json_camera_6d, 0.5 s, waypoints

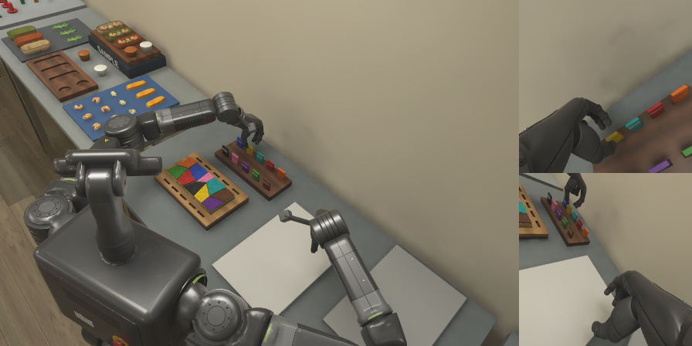R 155 179 1048, -7 68 73, 31 -68 67, 34, tips 15 13 124, 15 81 126, 6 43 74, -10 40 66, -22 39 60. L -30 -107 1349, -6 68 73, -72 47 -51, 26, tips 15 -26 124, 24 -68 125, 6 -67 125, -10 -40 66, -21 -39 59. Base. Camera 986, 6 -69 -73
{"right": {"position": [0.155, 0.179, 1.048], "rotation": [-0.950, -0.269, 0.162, 0.306, -0.679, 0.668], "gripper": 0.034, "thumb": [0.015, 0.013, 0.124], "index": [0.015, 0.081, 0.126], "middle": [0.006, 0.043, 0.074], "ring": [-0.010, 0.040, 0.066], "little": [-0.022, 0.039, 0.060]}, "left": {"position": [-0.030, -0.107, 1.349], "rotation": [0.690, 0.555, -0.465, -0.722, 0.472, -0.506], "gripper": 0.026, "thumb": [0.015, -0.026, 0.124], "index": [0.024, -0.068, 0.125], "middle": [0.006, -0.067, 0.125], "ring": [-0.010, -0.040, 0.066], "little": [-0.021, -0.039, 0.059]}, "base": [0.000, 0.000, 0.000]}

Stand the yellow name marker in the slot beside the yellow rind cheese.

{"right": {"position": [0.153, 0.177, 1.048], "rotation": [-0.951, -0.265, 0.162, 0.303, -0.679, 0.668], "gripper": 0.034, "thumb": [0.015, 0.013, 0.124], "index": [0.015, 0.081, 0.126], "middle": [0.006, 0.043, 0.074], "ring": [-0.010, 0.040, 0.066], "little": [-0.021, 0.039, 0.060]}, "left": {"position": [-0.032, -0.107, 1.350], "rotation": [0.691, 0.553, -0.466, -0.720, 0.472, -0.509], "gripper": 0.026, "thumb": [0.015, -0.027, 0.125], "index": [0.024, -0.068, 0.126], "middle": [0.006, -0.068, 0.126], "ring": [-0.010, -0.040, 0.067], "little": [-0.021, -0.039, 0.060]}, "base": [0.000, 0.000, 0.000]}
